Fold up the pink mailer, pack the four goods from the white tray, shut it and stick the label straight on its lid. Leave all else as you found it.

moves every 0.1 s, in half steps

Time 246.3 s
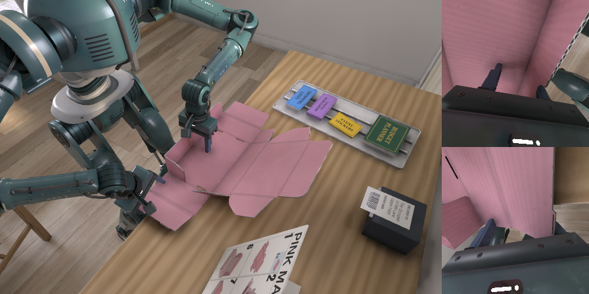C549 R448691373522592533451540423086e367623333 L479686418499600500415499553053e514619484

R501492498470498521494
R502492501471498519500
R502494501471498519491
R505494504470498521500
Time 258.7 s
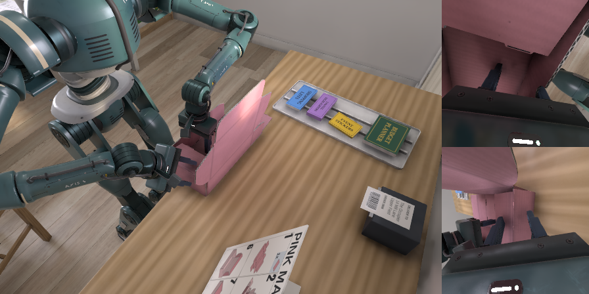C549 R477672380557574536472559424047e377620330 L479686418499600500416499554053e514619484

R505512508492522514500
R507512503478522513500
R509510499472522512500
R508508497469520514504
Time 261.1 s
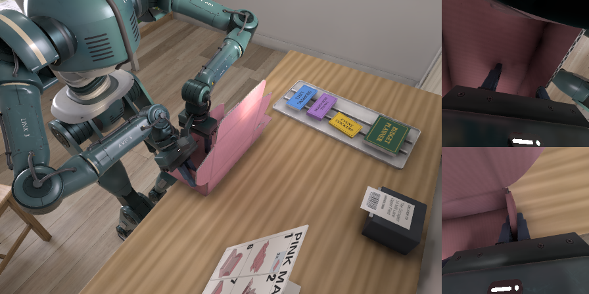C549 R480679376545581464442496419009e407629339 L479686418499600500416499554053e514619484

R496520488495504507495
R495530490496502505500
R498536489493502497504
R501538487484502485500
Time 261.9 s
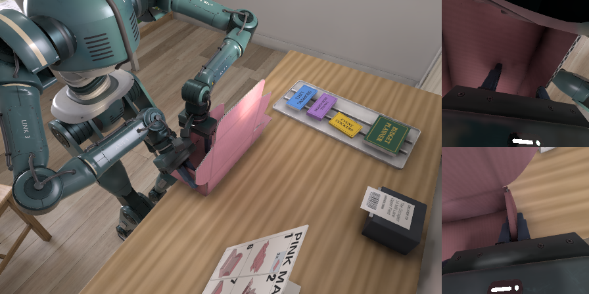C549 R481680376553574459441497419010e405632339 L479686418499600500416500554054e514619484

hold
R497536490
hold
hold
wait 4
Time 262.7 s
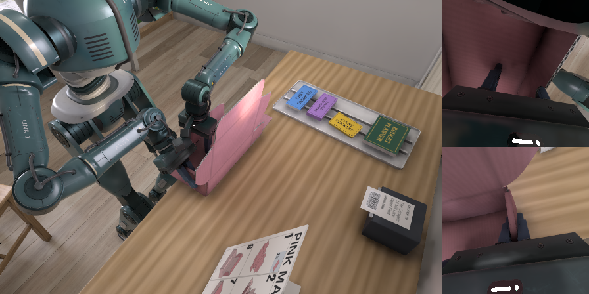C549 R481680376553575459441497419010e406632339 L479686418499600500416500554054e514619484

R497530490496500499514
R499520491500500500503
R500512494503498503509e498494495
R503504497503498503500e502490494
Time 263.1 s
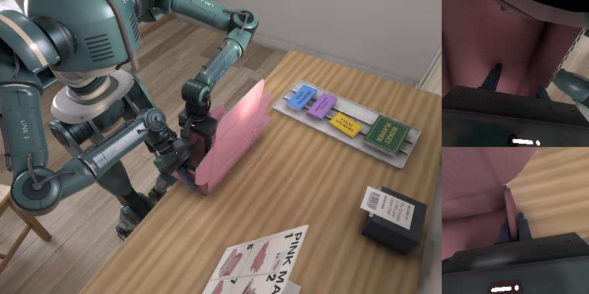C549 R480681376550578463442498419015e405631339 L479686418499600500416499554054e514619484

R504500500505498504513
R507494505507498505500
R506492507507500505500
R505496504503500503500
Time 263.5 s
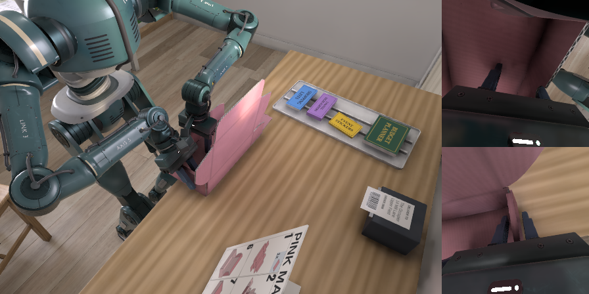C549 R480680377547582467442500418028e406630338 L479686418499600500416499554054e514619484

hold
hold
L500488515
L503454525
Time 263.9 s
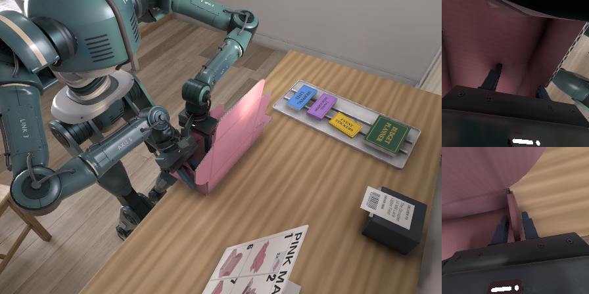C549 R481680377547582467442500418028e407629338 L479685419499600501416498554053e514618485

R500500500 L511420528
R498500499 L517410533501496503500e518446535
L523434530502482507500
L523468524503470510495
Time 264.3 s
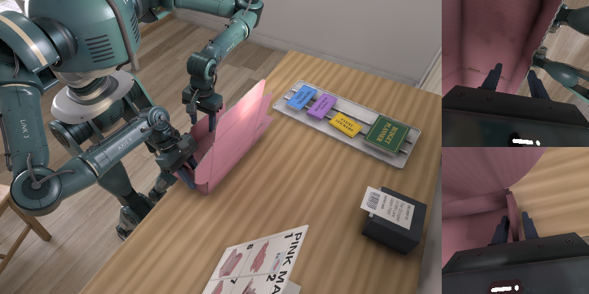C549 R481679377547582467442500418028e407629338 L483669426496600501413496548053e518609493

L521488517503464510500
L518496514503464510500
L518498514502464511500
L518500514501464509496
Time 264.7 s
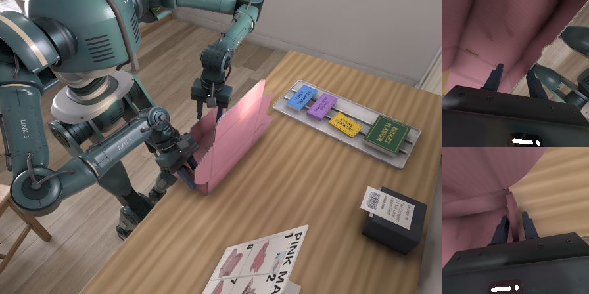C549 R481679377547582467442500418028e406629338 L487667429487599501403487523048e518610500

L519500512501464509500
L519500512501464509500
L518500514503464510500
L518498514503464510495
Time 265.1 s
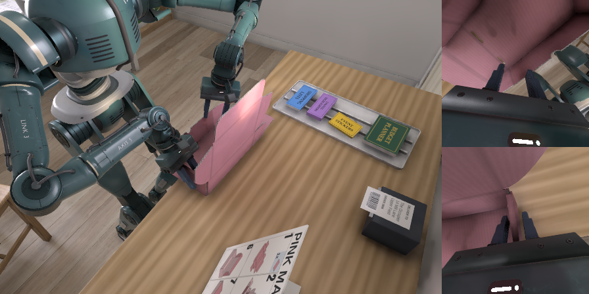C549 R481680377547582467442500418028e406629338 L491666432481598498402481495044e518611507

L519498512500464511500
L519498512501464509500
L519498512501464509500
L519500512501466509496e496494526
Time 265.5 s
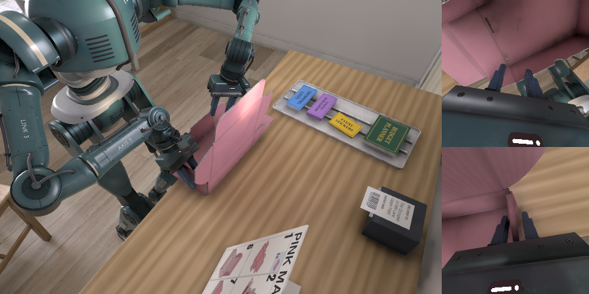C549 R481680377547582467442500418028e406629338 L495666435475596492409474468039e517611514

L519500512501466509500
L522498511501464509500
L520498510502464511500
L519498512502464511495
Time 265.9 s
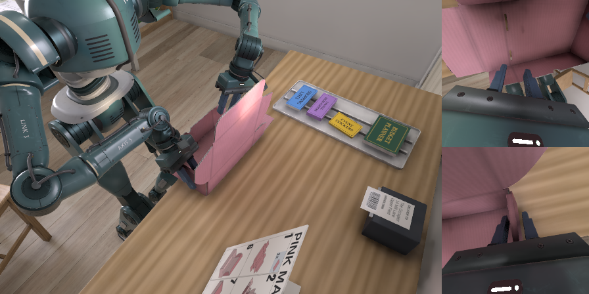C549 R481680377547582467442500418028e406629338 L500665437470594486424468444035e516610520

L521498512501464509500
L519498512501464509500
L520498510501464509500
L522498511501464509496
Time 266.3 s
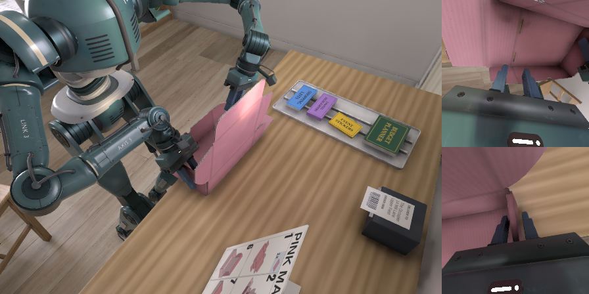C549 R481680377547582467442500418028e406629338 L504665440469592478445464425030e514611527

L521498512503466510500
R497494501 L521498512501464509500
R486462509506500507500 L523498511501464509500
R478432519509500514512 L526500510498466510492
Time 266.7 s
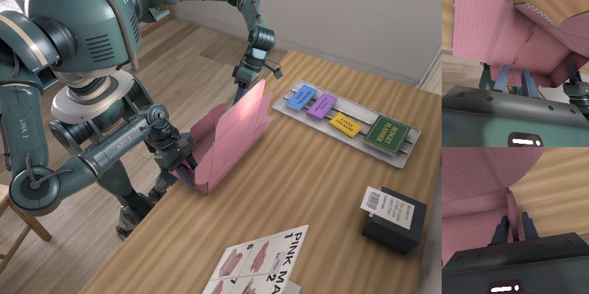C549 R479676378545584469442500418028e407628338 L509664442469590470470461413026e512610533

R484436530511500517500 L532504510493468512500
R495454539511500517521e543480510 L541510510489472513495
R509478544509500514500e550490520 L545518505482492508500
R519498546508500512521 L541524499476514501496
